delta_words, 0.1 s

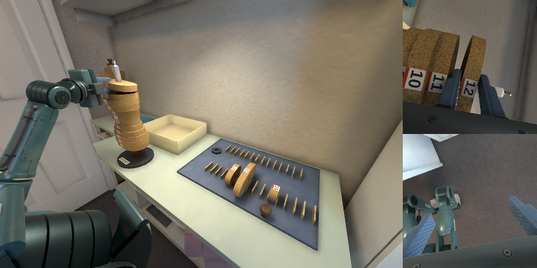R 448 207 -130, 0 100 0, 74 0 -67, 110. L -351 75 578, 12 1 99, 0 -100 1, 26. Base. Head 42 26. Camera 429, 0 44 90, 100 0 0

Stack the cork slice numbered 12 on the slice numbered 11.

R right 0 L left 2 near 12 tipaway 0 close 1 B500500500 E499500
